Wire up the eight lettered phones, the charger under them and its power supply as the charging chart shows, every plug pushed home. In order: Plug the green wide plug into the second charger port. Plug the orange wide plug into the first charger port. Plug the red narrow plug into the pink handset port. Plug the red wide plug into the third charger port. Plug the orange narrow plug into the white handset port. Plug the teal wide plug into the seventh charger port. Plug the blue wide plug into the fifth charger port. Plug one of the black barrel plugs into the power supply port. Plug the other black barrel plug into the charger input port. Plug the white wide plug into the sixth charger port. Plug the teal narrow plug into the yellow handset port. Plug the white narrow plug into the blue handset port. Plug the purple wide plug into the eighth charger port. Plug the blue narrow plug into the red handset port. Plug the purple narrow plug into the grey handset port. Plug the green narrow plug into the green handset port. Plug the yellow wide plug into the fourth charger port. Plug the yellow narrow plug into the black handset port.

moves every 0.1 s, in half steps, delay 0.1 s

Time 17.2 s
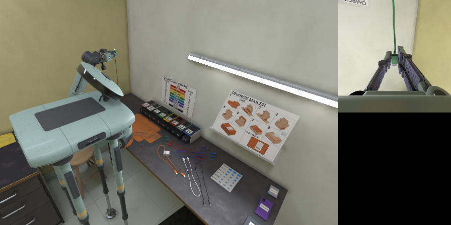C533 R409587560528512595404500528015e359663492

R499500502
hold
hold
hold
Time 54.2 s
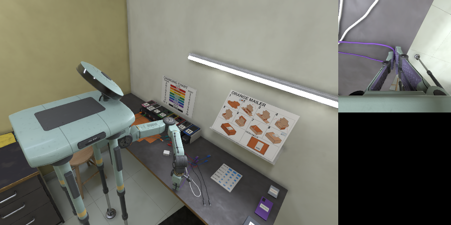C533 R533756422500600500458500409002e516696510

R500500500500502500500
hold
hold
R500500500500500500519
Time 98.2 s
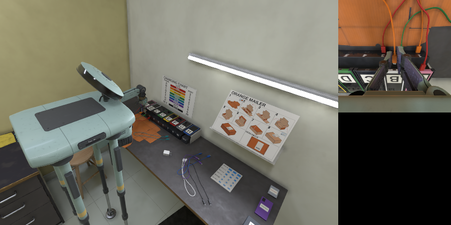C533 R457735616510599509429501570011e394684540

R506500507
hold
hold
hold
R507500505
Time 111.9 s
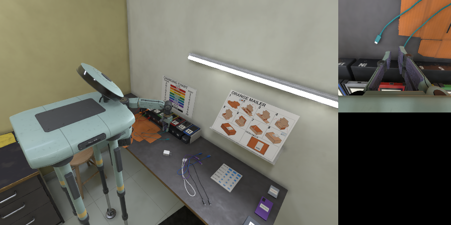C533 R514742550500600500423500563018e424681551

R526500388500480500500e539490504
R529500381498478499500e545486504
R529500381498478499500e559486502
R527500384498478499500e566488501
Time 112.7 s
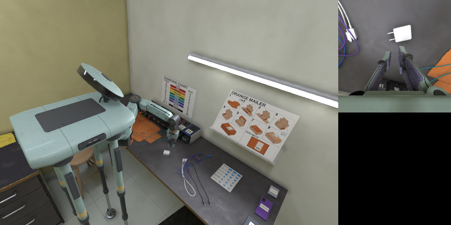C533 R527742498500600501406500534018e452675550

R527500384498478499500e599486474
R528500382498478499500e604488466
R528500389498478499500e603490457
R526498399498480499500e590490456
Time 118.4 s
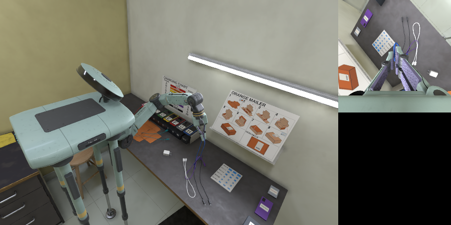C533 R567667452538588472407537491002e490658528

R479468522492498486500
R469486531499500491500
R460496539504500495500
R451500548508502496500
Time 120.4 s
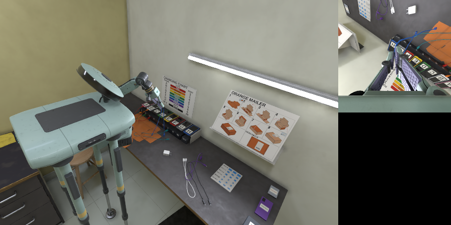C533 R497661521555583508421549537002e400670541

R473500526509502503500e458490474
R481500517506502502500e473490480
R490500509504500501500e488500493
hold
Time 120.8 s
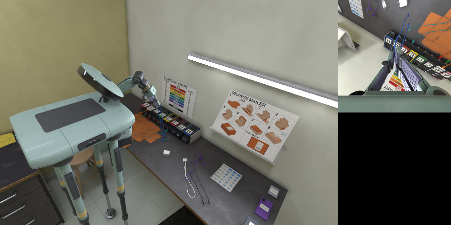C533 R492661526554583513421545541002e393669537

R499500502
hold
hold
hold
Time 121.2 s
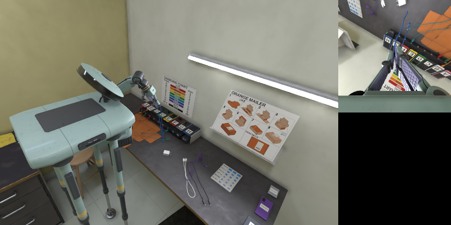C533 R492661527554583513420544541002e393669537

hold
hold
hold
hold
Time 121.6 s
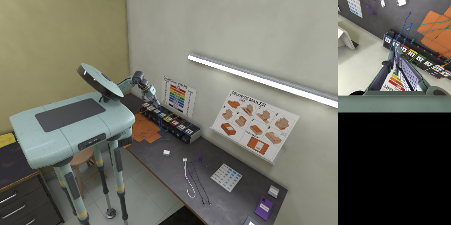C533 R492661527554583513420544541002e393669537

hold
hold
hold
hold
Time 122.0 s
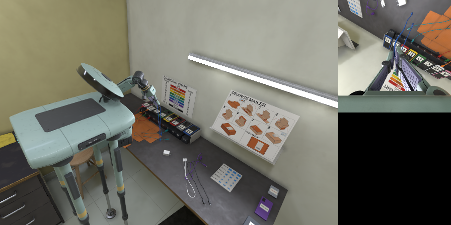C533 R492661527554583513420544541002e393669537

hold
R498512499499498504500
R496528501496496511500
R493552502494494521500e495482490
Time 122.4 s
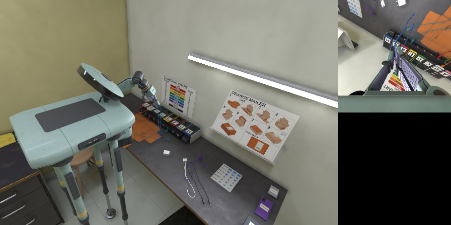C533 R491662527552585513419543540002e394669537

R488572504491494531500e485466477
R475586506489494536500e486472480
R462588510488494538500
R450584514491494537500e483488483
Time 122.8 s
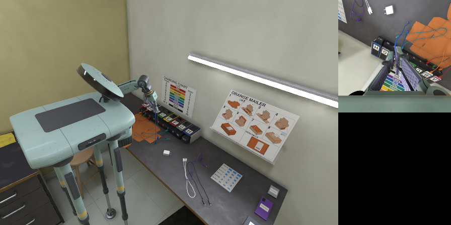C533 R487679528530595509409525534002e391665534

R441576517492496533500e469482469
R436572519492498527500e465502474
R436572519492498521500e460508470
R437574520495500515500e451508461
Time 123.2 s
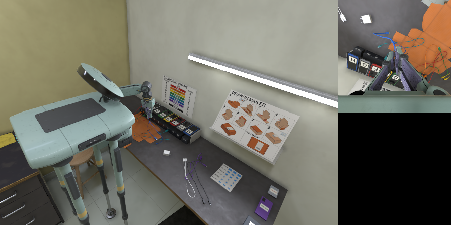C533 R475696532508600502405506530002e383665527

R438572518498500510500e450522462
R440570519e447526457
R439574520499500502500e445520448
R440574519499500502500e450530452
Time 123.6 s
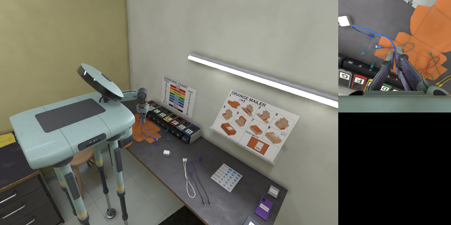C533 R461712536501600500405501530002e371669518

R441572517e456548458
R439574520e458552457
R440572519
R438574518501500503500
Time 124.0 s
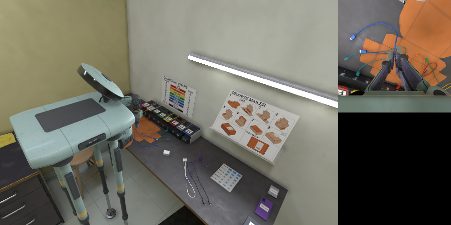C533 R448729540501600500405501530002e362681508

R440574519
R442574519
R447572517e476540455
R462570512e486530469
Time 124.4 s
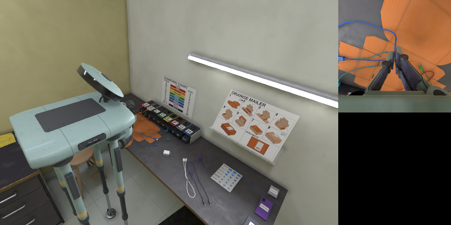C533 R435745544500600500405500530002e356692498

R483558506
R495538502
R497518501500500500521
R500506500
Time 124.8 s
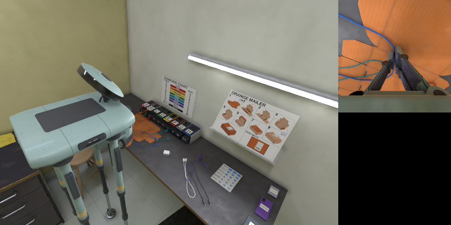C533 R431756545500600500405500530003e355696496

hold
hold
hold
hold
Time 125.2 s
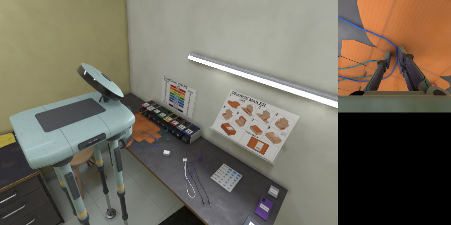C533 R431756545500600500405500530023e355696496

hold
R498494499
R498482499
R500462500
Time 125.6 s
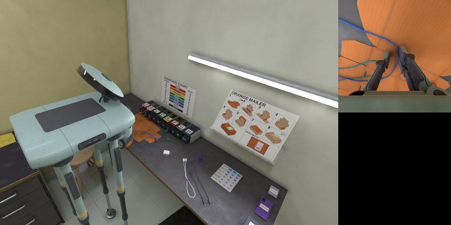C533 R431755545500600500405500530023e355695496

R500450500
R500458500
R502474501
R502488501
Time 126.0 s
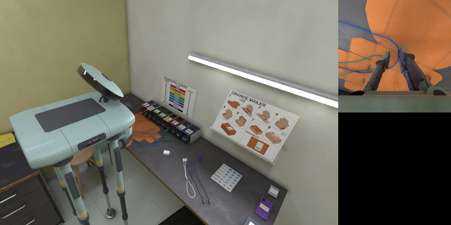C533 R431746545500600500405500530023e355691496

hold
hold
hold
R502490501500502500504
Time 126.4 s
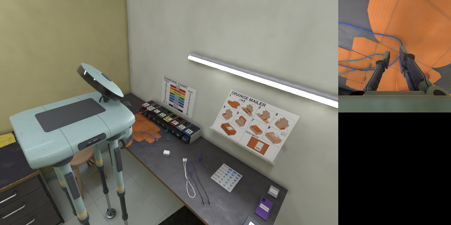C533 R431745545500600500405500530024e355691496

R506482500500506500500
R523486496500520500500e506488517
R541496492500538500500e519490537
R564500489500558500500
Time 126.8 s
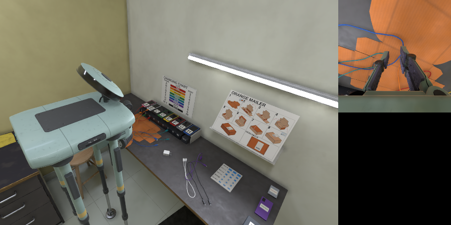C533 R434742544500600500408500540027e357689500

R586500487500576500500
R598500483500588500500
R604500483500594500500e569502596
R609500482500596500500e580496595
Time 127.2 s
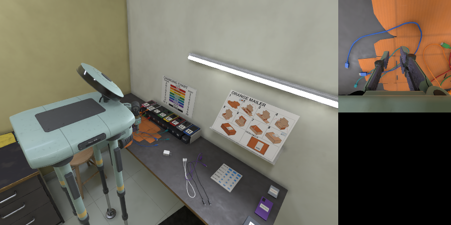C533 R453742541500600500447500585027e369690520

R609500480500598500500e588500592
R608500480501596498500e596504582
R602500482499594497500e595504571
R593502485498584499500e593506560
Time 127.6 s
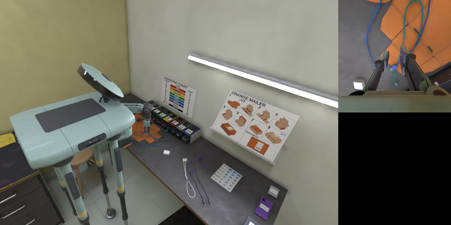C533 R477742537499600500519500598027e390690539

R577500488501570498500e576504543
R557500489501552498500
R539500493501534498500
R525500496501522498500
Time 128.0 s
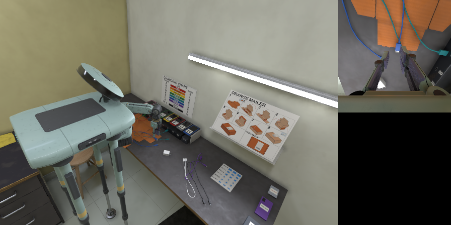C533 R493742534499600500562501578027e405690546

R516500497501514498500
R509500499500508500500
R504500499500504500500
hold
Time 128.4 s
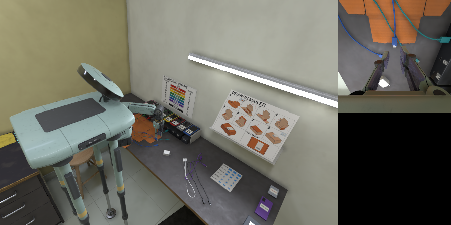C533 R496743534499600500570500572027e407690547

hold
R493508508500502500497
R483518517
R474530525
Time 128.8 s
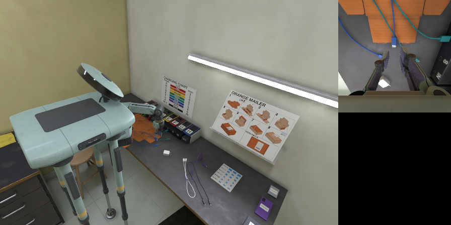C533 R495744535500600500570500571026e405692546

R471538528501502498500
R478538520
R488534510500502500500e486514493
R497526503e494504498
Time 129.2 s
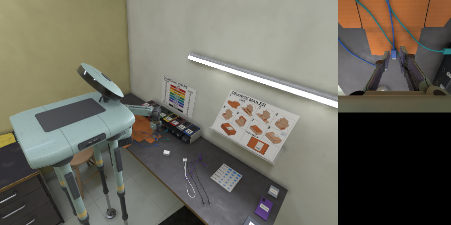C533 R490752540500600500571500570024e399697544

R499518502
R500510500
hold
hold
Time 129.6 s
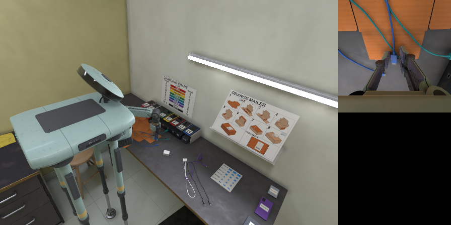C533 R489755540500600500571500570024e399697544

R500500500500500500475
hold
hold
hold
